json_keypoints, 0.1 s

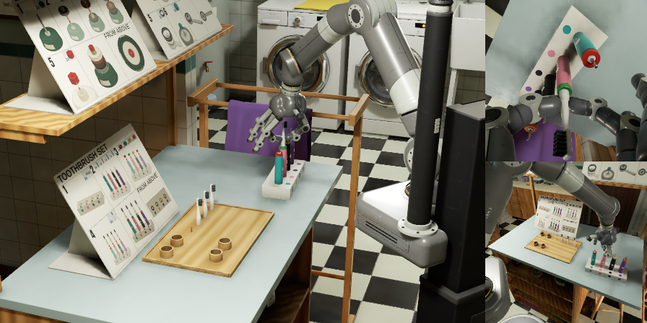R 686 20 1009, 20 0 -98, 25 97 5, 6, tips 0 -18 157, 30 95 176, 0 12 159, -30 95 176. Camera -1172 1296 1867, 79 -48 -38, -52 -86 0
{"arm": {"points": [661.9, 20.2, 1126.4, 682.8, 7.8, 1008.2, 689.3, 33.0, 1009.6], "thumb": [0.0, -17.6, 156.8], "index": [30.3, 95.0, 175.9], "middle": [0.0, 11.8, 158.9], "ring": [-30.3, 95.1, 175.9]}}

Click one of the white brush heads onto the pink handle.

{"arm": {"points": [664.3, 18.6, 1120.5, 684.7, 8.7, 1002.3, 690.5, 27.8, 1003.4], "thumb": [0.0, -5.3, 150.2], "index": [30.3, 94.7, 176.0], "middle": [0.0, -9.2, 146.1], "ring": [-30.3, 94.9, 176.0]}}
